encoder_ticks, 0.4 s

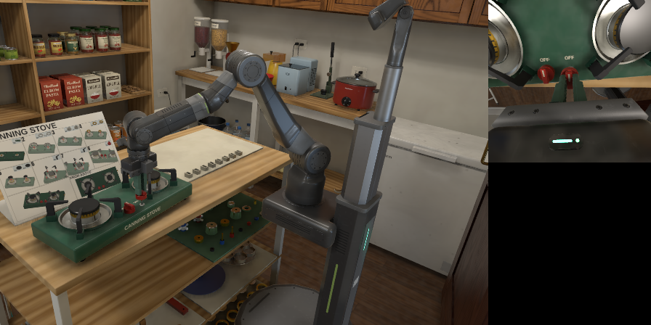R joints -64 48 63 0 69 58, 382 522 119, 0 0 -100, 11 -99 0, 11. Torso joints 505. Base. Camera -522 1167 732, 55 -72 -42, -78 -63 7
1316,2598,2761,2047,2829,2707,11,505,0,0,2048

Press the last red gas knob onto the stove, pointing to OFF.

1317,2595,2765,2047,2827,2706,0,505,0,0,2048
